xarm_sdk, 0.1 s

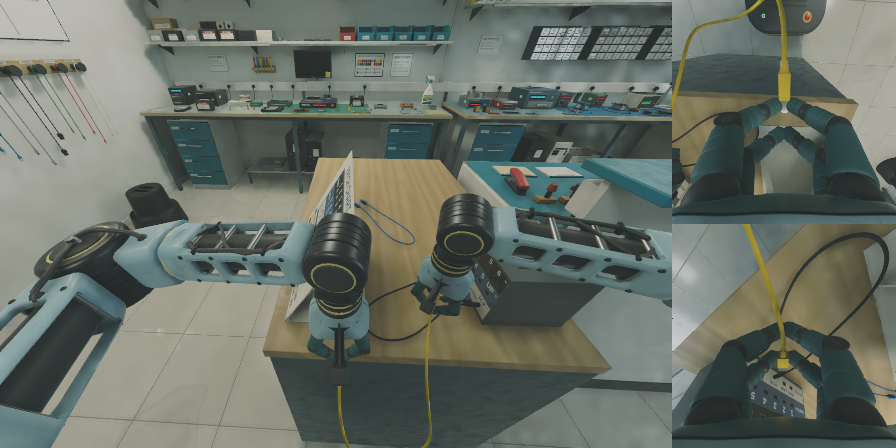R 425 -196 944, 14 -12 -98, 61 79 -1, 0, tips 19 -4 129, 19 5 130, -19 10 130, -19 -13 131. L 329 0 959, 5 0 -100, -1 100 -1, 1, tips 19 9 130, 19 -8 130, -19 -5 130, -19 5 130. Base. Camera 140 1 1352, 80 2 -60, 2 -100 0
right.set_servo_cartesian([425.5, -195.6, 944.2, -179.5, 10.7, 142.5])
right.set_gripper_position(0)
right.move_thumb(18.8, -3.6, 128.9)
right.move_index(18.6, 5.2, 130.0)
right.move_middle(-18.6, 10.2, 130.4)
right.move_ring(-18.6, -12.7, 130.8)
left.set_servo_cartesian([329.1, 0.4, 959.2, -179.7, 3.0, -179.3])
left.set_gripper_position(9)
left.move_thumb(18.8, 8.9, 130.1)
left.move_index(18.6, -8.5, 129.8)
left.move_middle(-18.6, -4.6, 129.9)
left.move_ring(-18.6, 5.0, 130.0)
base.move(0.0, 0.0, 0.0)

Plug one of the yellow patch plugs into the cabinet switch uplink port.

right.set_servo_cartesian([434.8, -206.6, 941.5, -179.7, 12.9, 131.0])
right.move_thumb(18.7, 24.6, 107.5)
right.move_index(18.6, -35.6, 91.1)
right.move_middle(-18.6, -33.3, 91.5)
right.move_ring(-18.6, 32.9, 91.9)
left.set_servo_cartesian([329.4, -8.8, 958.8, -174.2, 2.9, -176.9])
left.set_gripper_position(0)
left.move_thumb(18.7, -12.9, 117.3)
left.move_index(19.6, 24.5, 105.8)
left.move_middle(-18.6, 26.4, 106.6)
left.move_ring(-18.6, -26.2, 106.6)
base.move(0.0, -0.2, 0.0)
